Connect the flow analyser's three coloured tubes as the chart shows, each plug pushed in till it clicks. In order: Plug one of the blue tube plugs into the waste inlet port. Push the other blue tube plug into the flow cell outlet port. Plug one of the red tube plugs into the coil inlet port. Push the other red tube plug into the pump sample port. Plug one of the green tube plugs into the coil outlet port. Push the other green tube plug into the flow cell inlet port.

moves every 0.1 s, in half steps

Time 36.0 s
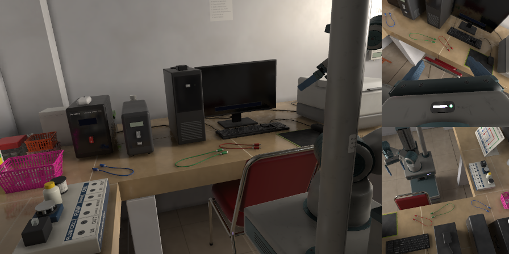C517 R596536467459558570574476563110e678548379

hold
B500500503
B500500510
B500500520
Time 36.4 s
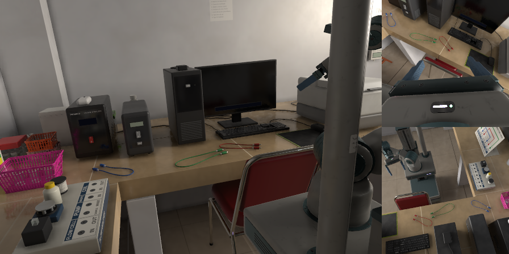C517 R594536467458558570573476564110e678548380

B500500531
R498500501 B500500540
B500500549
B500500556
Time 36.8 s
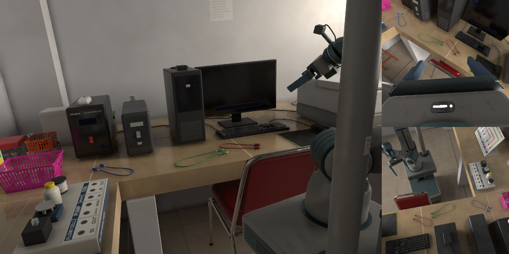C517 R584536467450558564564476573110e678548389

B500500563
B500500569
B500500575
B500500579
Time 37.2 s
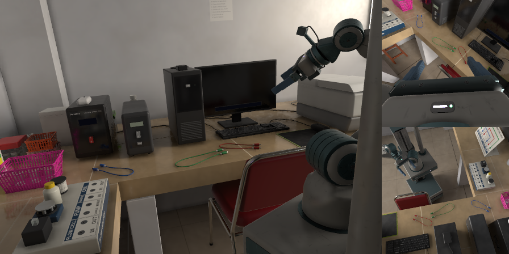C517 R567536463438558552548476584110e675548406

R499500498 B500500582
B500500583
B500500584
B500500583
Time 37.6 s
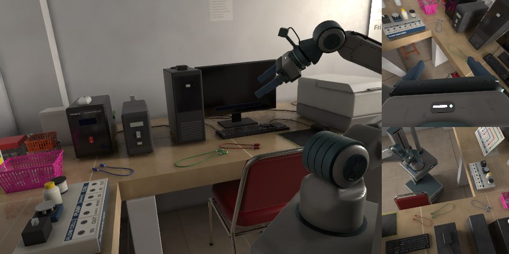C517 R548536455427558536526476593110e668548425

B500500581
B500500578
B500500573
B500500567
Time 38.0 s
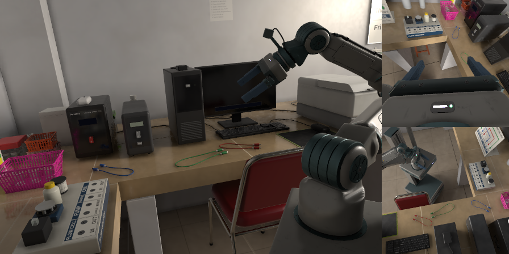C517 R534536443421558518505476597110e656548442

B500500560
B500500553
B500500545
B500500536
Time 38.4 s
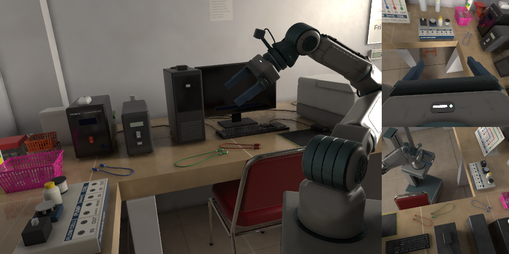C517 R526536434419558508492476597110e646548451

R501500502 B500500526
B500500516
B501500507
B509500501
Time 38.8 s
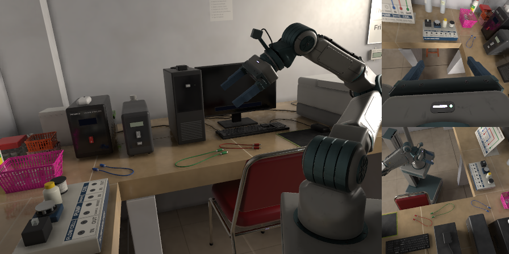C517 R523536431419558503486476596110e642548454

B524500499
B540500499
B550500500
B553500500
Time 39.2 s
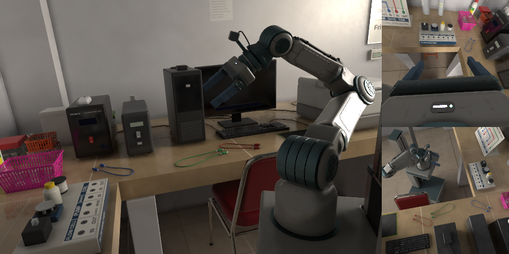C517 R509536435419558503486476596110e628548458

B550500500
B541500500
B527500500
hold
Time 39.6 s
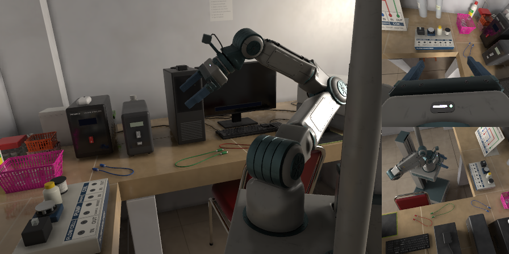C517 R491537440419558503486476596110e611548463

hold
hold
hold
hold
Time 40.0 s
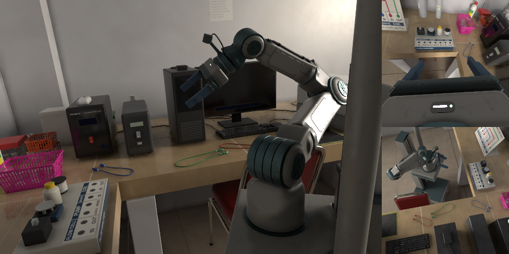C517 R492536440419558503486476596110e611548463

hold
R486486489488510499500
R469472475476522496500
R454458462465534492500
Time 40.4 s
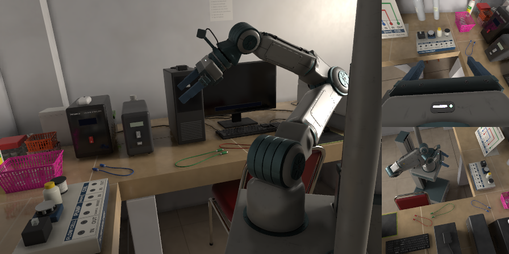C517 R488533437421561505496488599110e610539461

R445452457460540490500
R441450457457546489500
R440452459458548491500
R442458465461550492500
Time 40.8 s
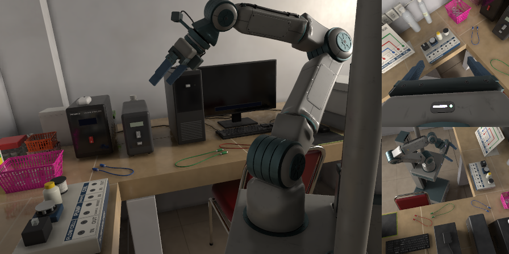C517 R476522428429569511531517594110e600511446

R440464470462550493497
R438470476460550494500
R439476482459550497497
R440482490461550500500
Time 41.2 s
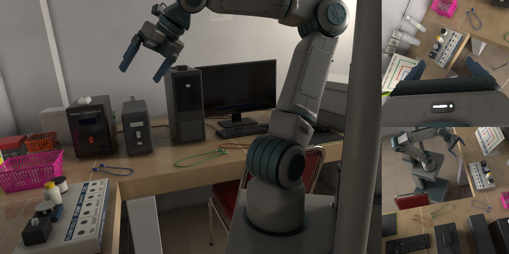C517 R464517424436575515559537572104e587492430

R438488495461550502497
R437496502462550504500
R436504509462552504495
R436510518463552506500
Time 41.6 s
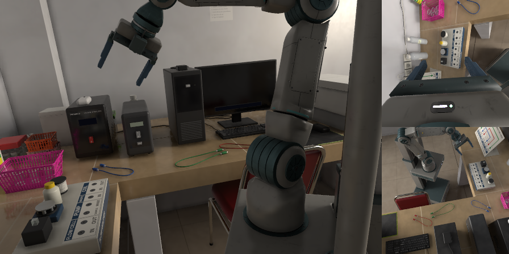C517 R451516424440578516578553532096e573483418

R435518526464552508495
R433528535466552511500
R432536544466552511493
R434546552466552511500
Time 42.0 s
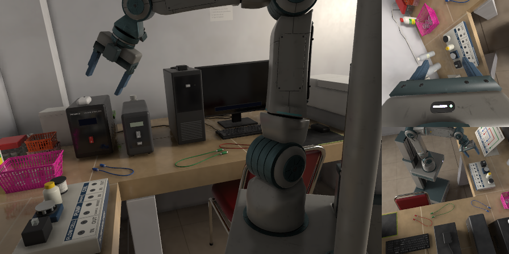C517 R435522433442579519576561480084e558479409

R434554563466550511494
R437560569469548510500
R438564572472546511493
R444570574474542510500
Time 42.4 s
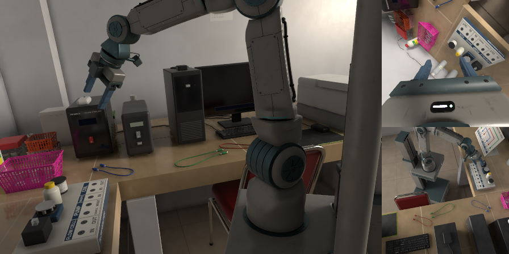C517 R422535447443579521558557442071e538478400

R449572576475538507494
R452570577477536506500
R454572576477534506494
R455572575477534506500
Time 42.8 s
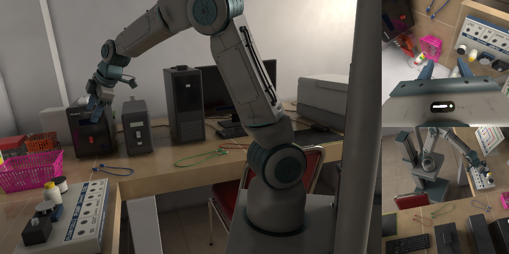C517 R412550464445580522537547420059e515483397

R453572574476534505493e398546523
R452572573476534505500e401552530
R453574574476534505494e408558540
R455574575476534505500e416564547
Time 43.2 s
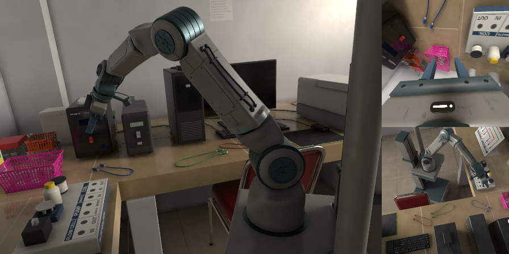C517 R402566480448583521512532406046e493494404

R455572575476534505494e420570552
R455572574476536505500
R453572574478536504494
R453572574479536503500
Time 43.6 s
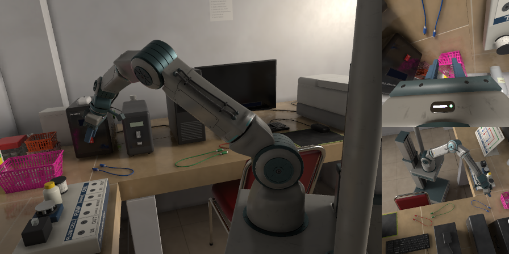C517 R393579494451585520489517402034e477510416

R455570574480536505495
R461562568482532504500
R466552560486528502500
R473540543490522502500
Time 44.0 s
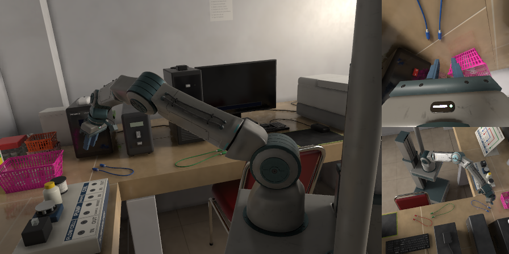C517 R384594509454587520464503407029e468530430

R482528528493516503500
R491512515
R498504505500502500497
R499498498500500500497
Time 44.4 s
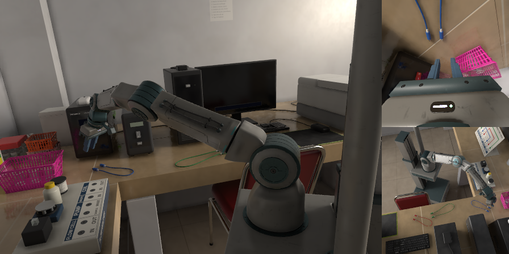C517 R382597512455587520459500409026e467536434

R499498498
hold
hold
hold
R505526502501502502500
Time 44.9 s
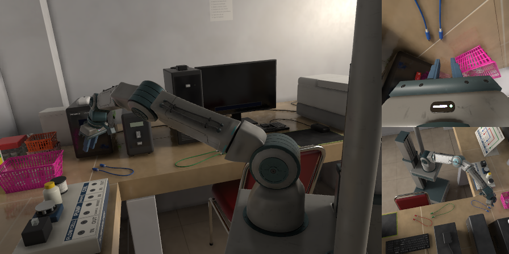C517 R382597512454587520459500409026e467536434

R509552505501504502500
R511570506501506502500
R511570506501508502500e487520491
R511558504e491518491
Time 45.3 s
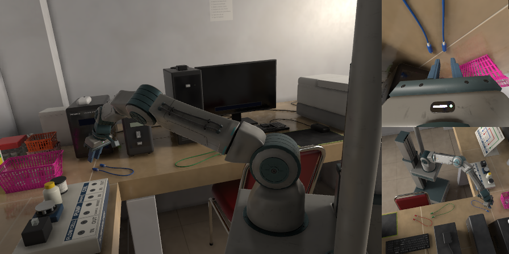C517 R384611513454586523455500411026e465539433

R507540501500504500500
R505520502
hold
hold
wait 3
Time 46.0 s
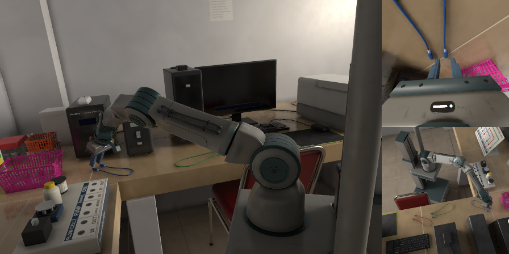C517 R385615513454586523454500411026e464541433

hold
R498518501503500501500
R496536502503500503500
R497540499
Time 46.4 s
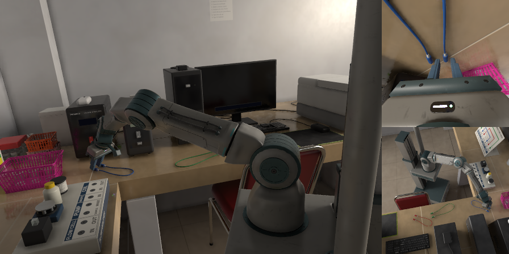C517 R385620513453585525454500411026e464542433

R498528501
R500514500
R500508500
R500508500498500501500
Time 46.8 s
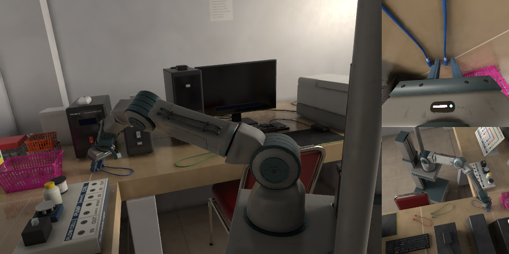C517 R385622513453585525454501411026e464543433

R500508500498500501474
hold
hold
hold
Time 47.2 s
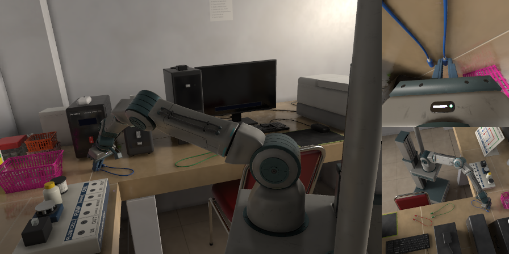C517 R385622514453584525454500411011e464543434

hold
hold
R500480496494504501500
R503448497488508503500
R507412501485512507500
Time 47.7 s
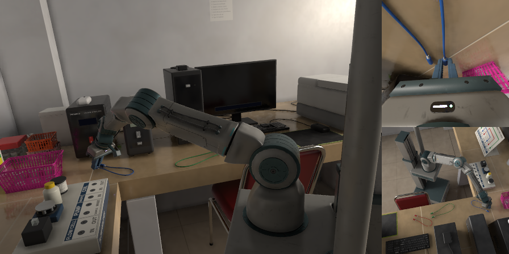C517 R385617513453585523451496413011e465540434

R512394501483514506500
R512386501481514507500
R512386501481516507500e521462503
R514386502481516507500e520466506
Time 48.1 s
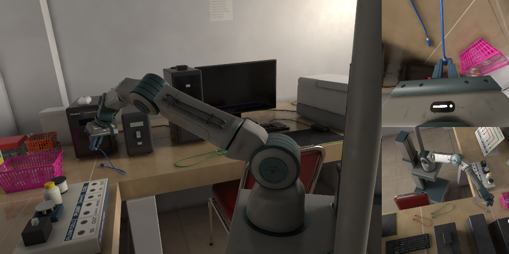C517 R387597513451585518444484419011e470531434

R514388496478516506500e522470510
R518390496477518506500
R520398495473520508500
R523412494470522507500
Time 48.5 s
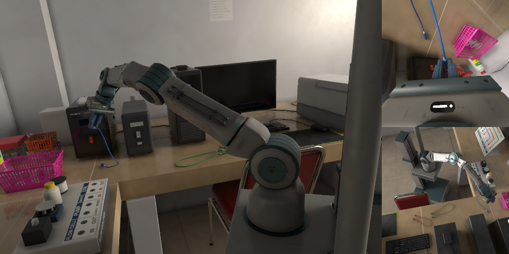C517 R391571513448585510434467433011e475524437

R524426491470524507500
R524442491469524505500
R524450489468522506500
R523460492467522504500
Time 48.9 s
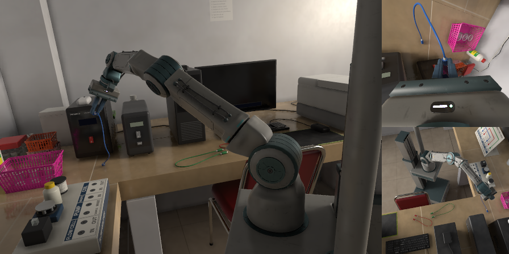C517 R396558511445583500426451455011e480520440

R523462492469522503500
R520468491469522503500
R520474491468522502500
R519478493468522502500
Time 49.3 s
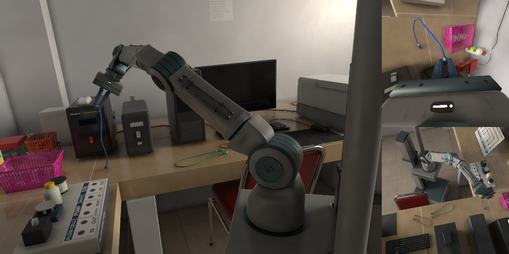C517 R401551509442581490421441481011e484518443

R517478494468522502500
R517480494467522500500
R517484494467522500500
R517488494466520498500
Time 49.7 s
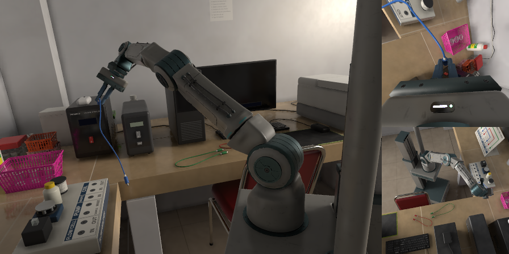C517 R404547508439577481421440509011e487517446

R517488494468520497500
R516488497468520497500
R516488497465520496500
R514488498465518496500
